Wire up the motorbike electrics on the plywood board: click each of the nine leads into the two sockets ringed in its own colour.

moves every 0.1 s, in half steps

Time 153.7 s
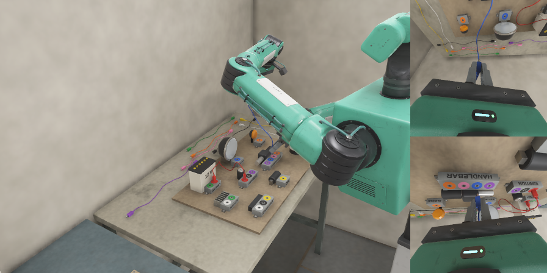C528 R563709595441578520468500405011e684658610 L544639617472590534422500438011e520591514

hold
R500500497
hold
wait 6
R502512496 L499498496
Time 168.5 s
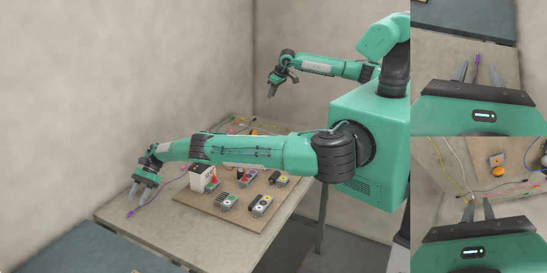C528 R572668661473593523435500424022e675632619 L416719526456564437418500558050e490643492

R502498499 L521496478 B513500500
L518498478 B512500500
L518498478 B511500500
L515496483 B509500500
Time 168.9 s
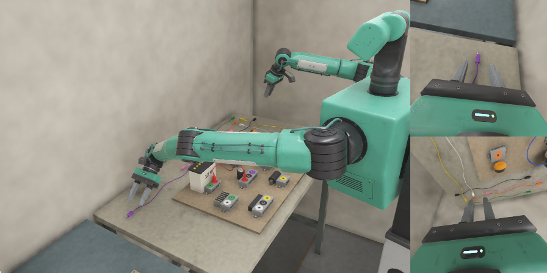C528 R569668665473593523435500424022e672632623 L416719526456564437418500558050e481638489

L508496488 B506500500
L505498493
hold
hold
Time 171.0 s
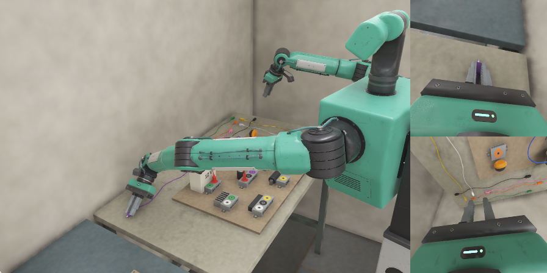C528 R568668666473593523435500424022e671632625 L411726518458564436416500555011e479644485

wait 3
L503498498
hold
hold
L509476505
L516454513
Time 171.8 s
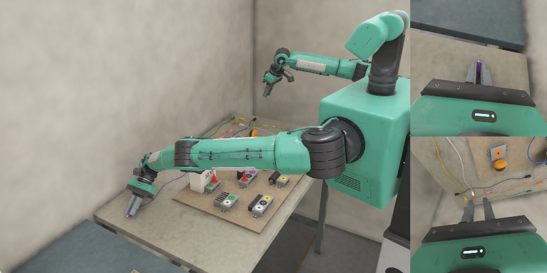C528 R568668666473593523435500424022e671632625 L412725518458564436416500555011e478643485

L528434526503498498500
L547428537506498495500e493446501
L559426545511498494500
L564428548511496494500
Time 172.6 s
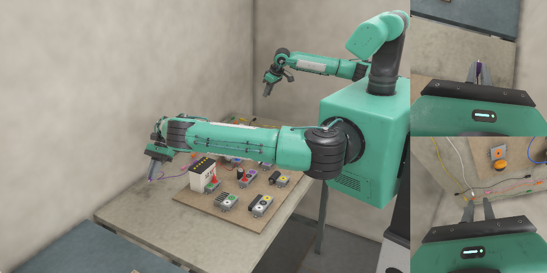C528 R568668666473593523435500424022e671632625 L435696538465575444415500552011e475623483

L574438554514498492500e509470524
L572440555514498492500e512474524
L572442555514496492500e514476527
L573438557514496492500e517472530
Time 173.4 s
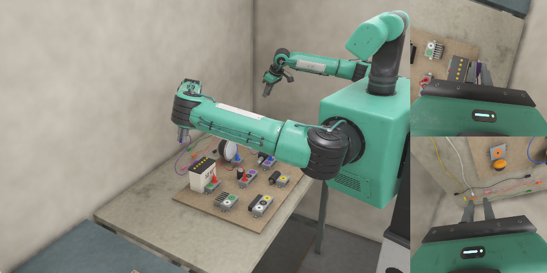C528 R567669665472593524436500424022e670632625 L466670562478589459412500548011e481607492

R446508471506496508500 L564428551517496492500e521472527
R431510465509494511500 L557424549518496491500e521472527
R422512457510492512500 L550418547520494489500e520472522
R420514454511490514500 L546412545522494490500e519470518
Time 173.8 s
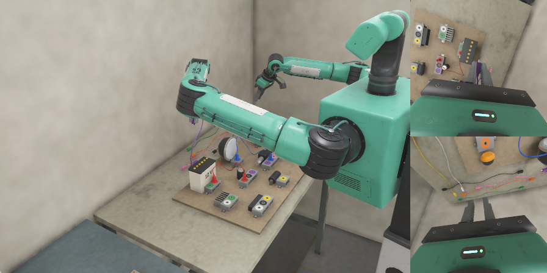C528 R553671659464589528439500421022e663635625 L479654573485594471411500545011e485600496

R420514448511490514500 L539406543522494490500e520468515
R425514447510488515500 L533404538522494490500e518470513
R425516445511486517500 L523400535525492490500e517468509
R427520443511486517500 L515398532525492490500e518468506
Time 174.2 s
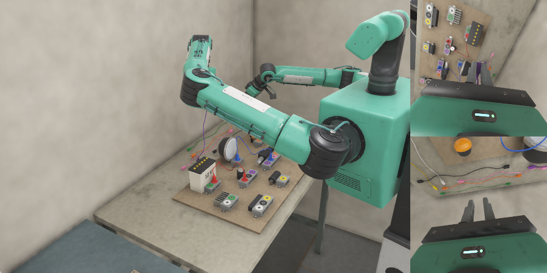C528 R536675649452582531446500416022e654640624 L486633582494599487409500541011e489592497

R427520438509484518500 L507394528527492489500e517466502
R432518434509482518500 L502394524527492489500e517466502
R438522432509480518500 L499392521528492490500e517468502
R442520434508480519500 L495392519527492492500e521470504
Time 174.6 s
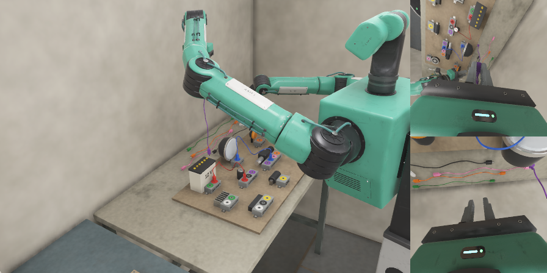C528 R520680636438573529457501410022e647646622 L487611589503600506406500535011e492584496

R451520439505482516500 L495402517525494493500e521472507
R462516449506484513500 L497416515522494493500e520474509
R474510462503488510500 L497438510516494495500
R484506474501492507500 L499458506512496498500
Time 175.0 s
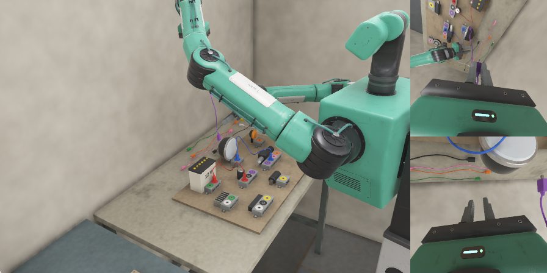C528 R511684626428565524468500405022e643651620 L486593592508597522405501531011e495578496

R493502485 L501480502
L502492499
hold
hold
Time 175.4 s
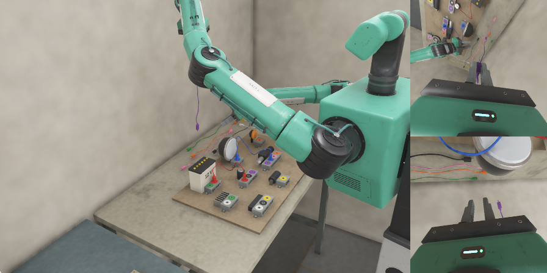C528 R510685624427564523470500405022e643652619 L486590593507597524405500530011e496577496

hold
hold
R502496499 L502500496502500499500
hold
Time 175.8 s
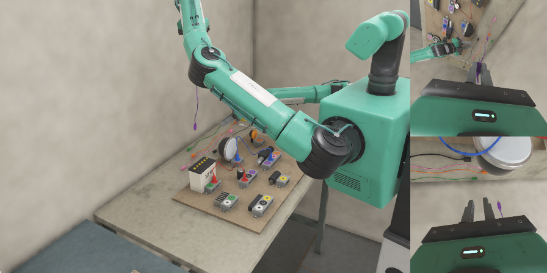C528 R510685624427564523470500405022e643652620 L486590593508597525405500530011e496578496

hold
R502498499
hold
hold
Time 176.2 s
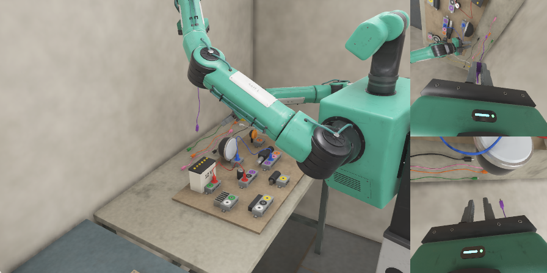C528 R510685625427565523470500405022e643652620 L486590593508597525405500530011e496578496

hold
hold
hold
hold
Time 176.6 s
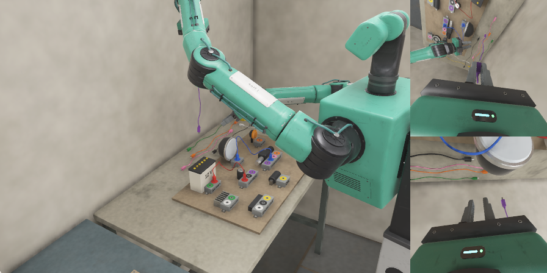C528 R510685625427565523470500405022e643652620 L486590593508597525405500530011e496578496

hold
hold
hold
hold
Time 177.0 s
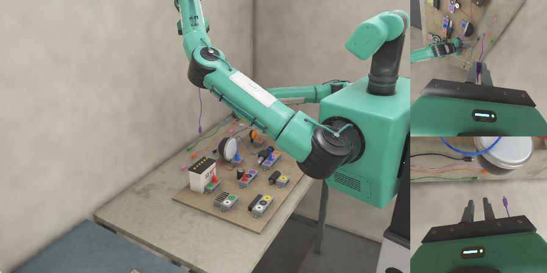C528 R510685625427565523470500405022e643652620 L486590593508597525405500530011e496578496

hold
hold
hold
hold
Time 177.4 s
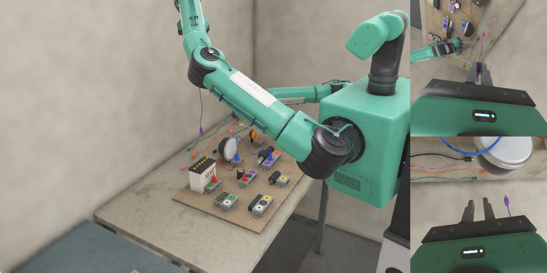C528 R510685625427565523470500405022e643652620 L486590593508597525405500530011e496578496

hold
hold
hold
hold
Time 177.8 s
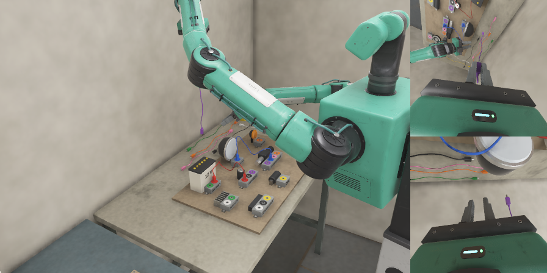C528 R510685625427565523470500405022e643652620 L486590593508597525405500530011e496578496

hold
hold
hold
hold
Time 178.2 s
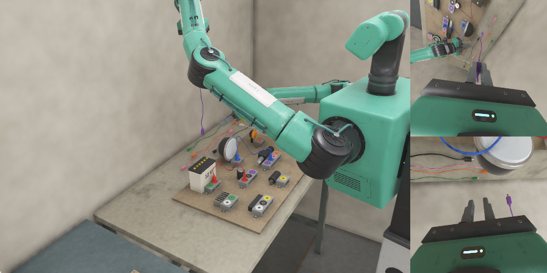C528 R510685625427565523470500405022e643652620 L486590593508597525405500530011e496578496

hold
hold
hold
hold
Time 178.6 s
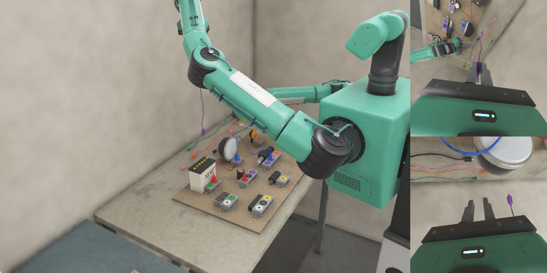C528 R510685625427565523470500405022e643652620 L486590593508597525405500530011e496578496

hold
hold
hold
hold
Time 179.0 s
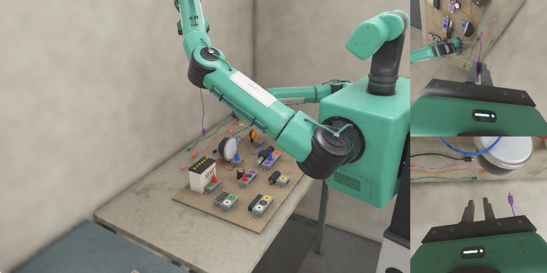C528 R510685625427565523470500405022e643652620 L486590593508597525405500530011e496578496

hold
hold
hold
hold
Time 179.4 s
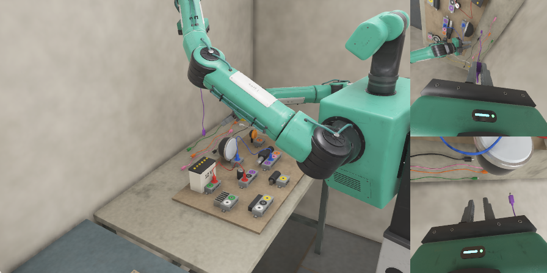C528 R510685625427565523470500405022e643652620 L486590593508597525405500530011e496578496

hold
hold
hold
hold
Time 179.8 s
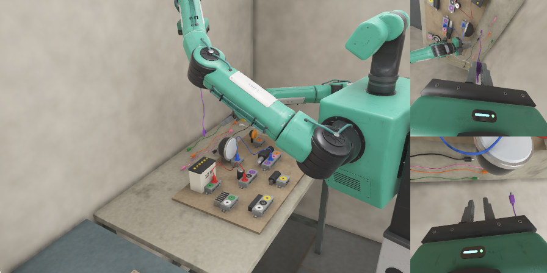C528 R510685625427565523470500405022e643652620 L486590593508597525405500530011e496578496

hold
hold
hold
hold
R495500484500502497520
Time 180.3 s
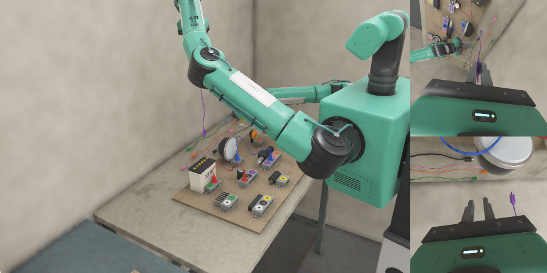C528 R510685625427565523470500405022e643652620 L486590593508597525405500530011e496578496

R488500466499502493500
R481500451497504487500
R478502441496504485500
R473504432496506483500
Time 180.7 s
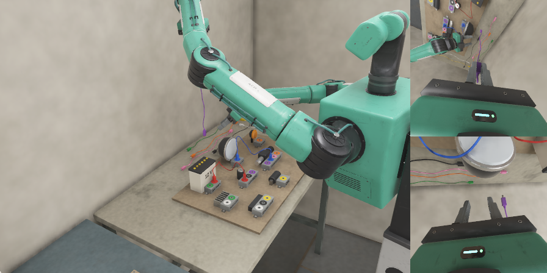C528 R506685616433570523467500405042e635651618 L486590593508597525405500530011e496578496

R469504430495506481500
R460502437493504482500
R454504452493504485500
R452500475497504490500
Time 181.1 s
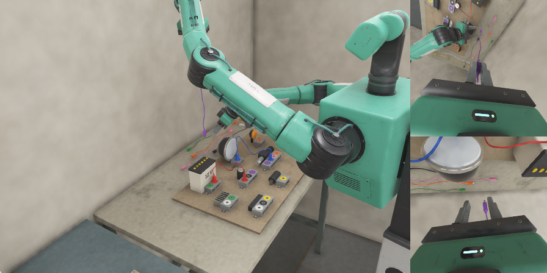C528 R497686603443579522464500407042e619648613 L486590593508597525405500530011e496578496

R455500495
R467498506
R479496506
R491496505
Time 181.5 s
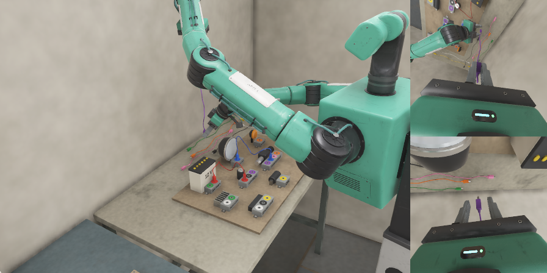C528 R490687603445581522463501407042e611647609 L486590593508597525405500530011e496578496

hold
hold
R502498499
hold
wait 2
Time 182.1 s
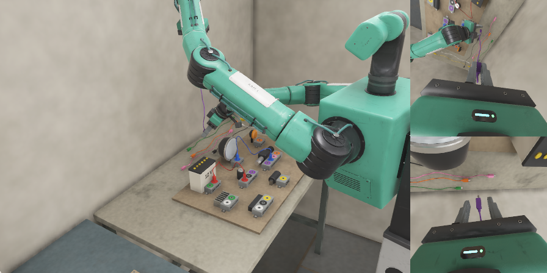C528 R489687604445580522463501407042e610647609 L486590593508597525405500530011e496578496

R497496500499500498494
R491496502497500500482
hold
hold
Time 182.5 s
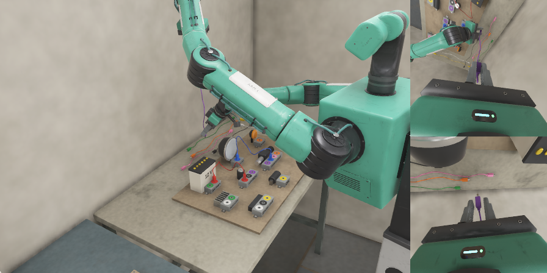C528 R487686604445581521463500407024e609647608 L486590593508597525405500530011e496578496

R502498499
R502498499500500500476
hold
hold
hold
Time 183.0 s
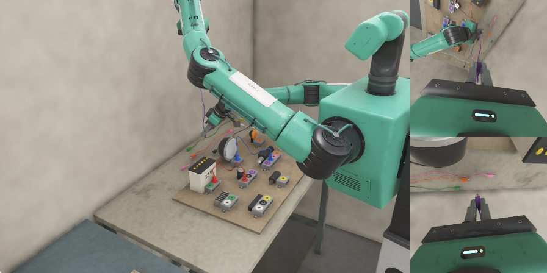C528 R487686604445581521463500407011e609646608 L486590593508597525405500530011e496578496

hold
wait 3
R521496488502496499500 L512510496500492500500
R542496476502492499500e527512514 L522526495503484500500
R561494464500488500500 L529540495504476499500
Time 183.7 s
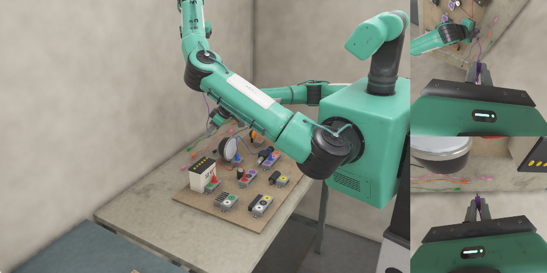C528 R493686601445581520467500406011e612647610 L488594592506596526403500522011e493579494

R573494457500486500500 L535546493506472498500
R582494452500484500500 L538554493507468499500e471518470
R587496446500484500500 L539558492507466499500e475516472
R589496444499482498500 L539558492507466499500e480516478
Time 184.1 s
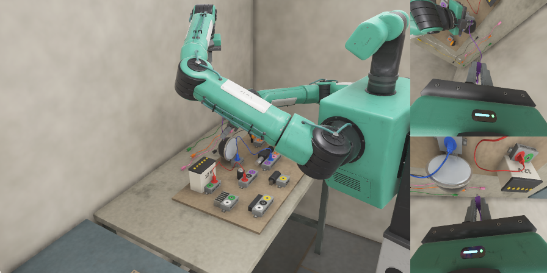C528 R510685590443581513478500402011e626649616 L496606591499595532400500498011e487583486

R590496446499482498500 L539558492507466499500e485516484
R588496447499482498500 L539560492506464501500e490512490
R588500447500482500500 L539558492506464501500e493510495
R584516448500484500500 L541558493507466502500e497508500
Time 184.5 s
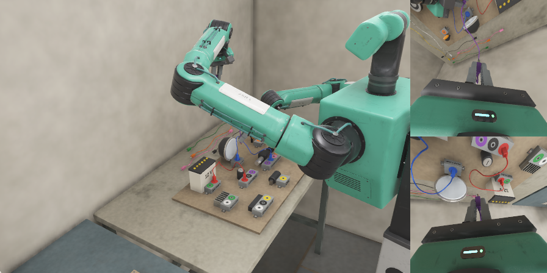C528 R528685578441581506491500400011e639650619 L504619590490593535404500472011e484585483

R577536452500484500500 L539558494507466502500e499508506
R557562465499488498500 L538558493507464502500e503506513
R535580480500492497500 L537558491507466502500e505504516
R517582489 L534552491505470503500
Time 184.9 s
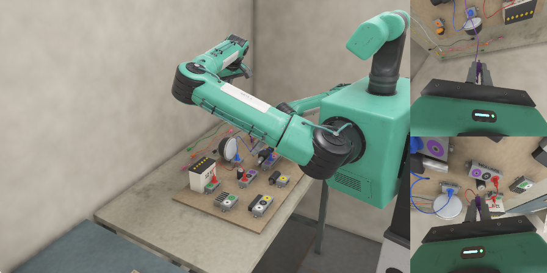C528 R539699572442582501499500400011e649656619 L512632588479591536414500449011e484585484

R506570495 L528542493504474502500
R503550498 L521530494503480500500
R500532497 L516520495501488502500
R500516497 L507508497501494502500
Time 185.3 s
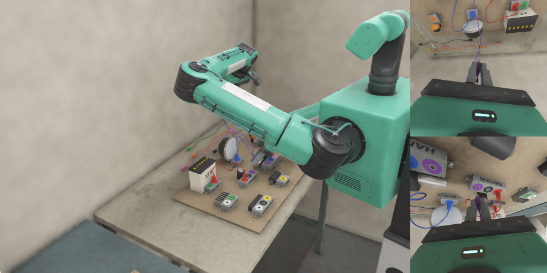C528 R539709572442582501499500400011e651662617 L516638588473590534421500439011e486586487

hold
hold
hold
hold
R500514497
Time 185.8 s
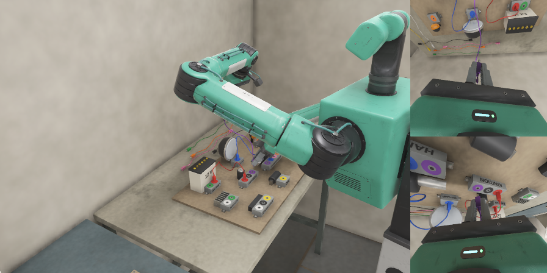C528 R539710572442582501498500400011e651662617 L516639588473590534421500438011e486586487

R499528496498500501500
R491530495
R483522498
R489518499
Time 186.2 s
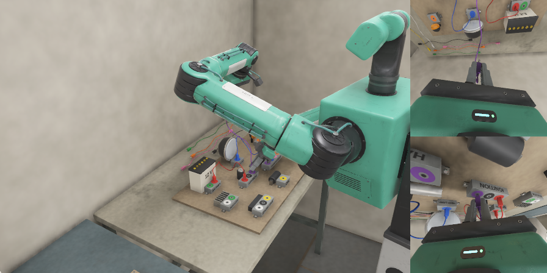C528 R537716571442582500499499400011e650666615 L516638588473590534421500438011e486586487

R499514498
R500510500
R500508500
hold
hold
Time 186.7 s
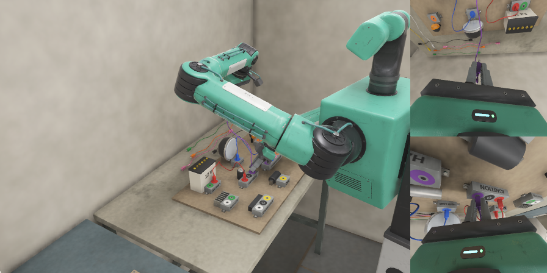C528 R537717571442581500499499400011e650666615 L516638588473590534421500438011e486586488

L500498497
R499508498
R499516498
R500524497
R500522497
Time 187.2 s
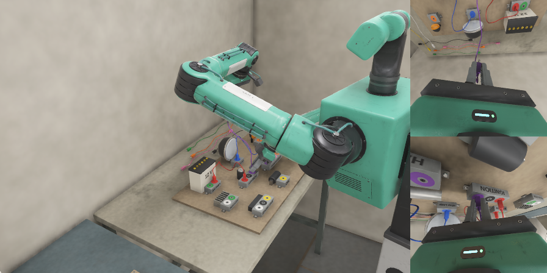C528 R537718571441581501499500400011e650667615 L516638588473590534421500438011e486586487

hold
hold
R499510498
R499500498
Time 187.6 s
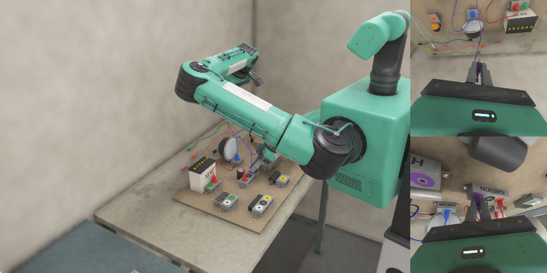C528 R537718571440580501499500400011e651667615 L516638588473590534421500438011e486586488

R499498498
hold
hold
hold
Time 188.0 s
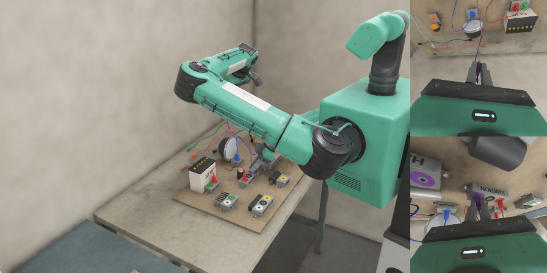C528 R537718571442581500499500400011e650666615 L516638588473590534421500438011e486586487

R499496498501500502511
hold
R500498497
hold
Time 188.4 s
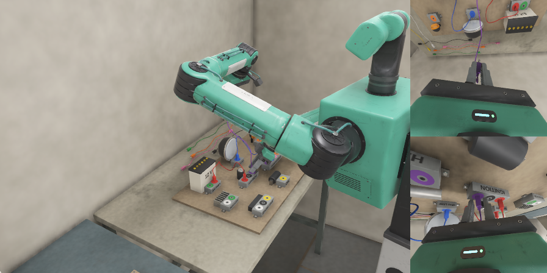C528 R537718571442581501499500400022e650666615 L516638588473590534421500438011e486586487

R504496499
R514480499
R527460502499502498500
R546444509499504496500
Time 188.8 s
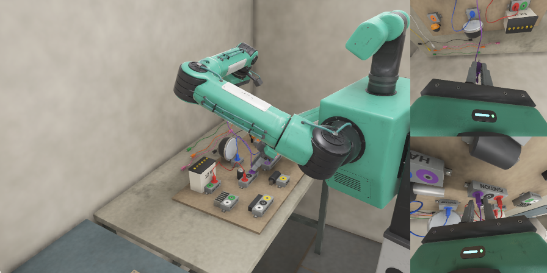C528 R539715571442581501498500400022e652664616 L516638588473590534421500438011e486586487

R562438523501504494500 L502502499
R575438533501506492500 L497518502501500502500
R581444540500508487500 L488536507505500503500
R581450548499510486500 L479554512508500507500e491528505
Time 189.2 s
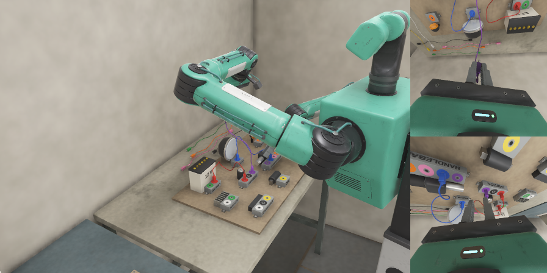C528 R555701578447585503493500400022e665654620 L515643589472589536421500438011e485588488

R583454549499512486500 L474570513509500508500e491534507
R584458551500512487500 L477584516510500510500e492542512
R585462552500512487500 L482592517512500508500e492548516
R588466555498512488500 L500594513512500508500
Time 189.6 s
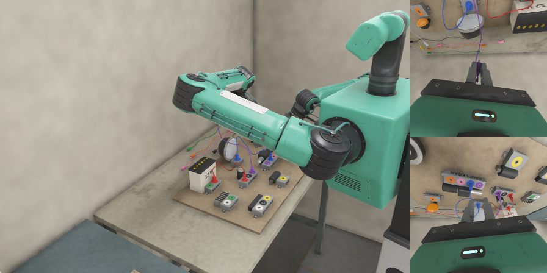C528 R573692589456589507484500401022e682644621 L510660593467584542422500438011e483596490

R589472554498512488500 L523592507512500508500
R589480554498512491500 L551582500509500508500
R592486554499512493500 L571570492508500507500e522534547
R592490554499512496500 L584552487
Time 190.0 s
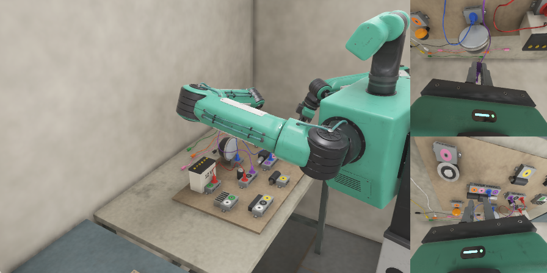C528 R592687601462592509476500403022e704635615 L519679594462579548422500438011e486605498

R588492553499512496500 L592542483502500503500
R579494547499512496500 L594538483
R567496542499510496500 L593540482503500500500e539528556
R548496531499506496500 L592544483e545528556
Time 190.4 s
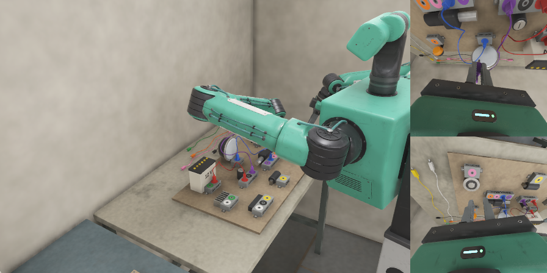C528 R608686610465593511468499405022e721629605 L536687591461578549422500438011e493611509

R531496519500504497500 L587548484501500502500
R516498508 L579558483501500502500
L564560487
L542562489
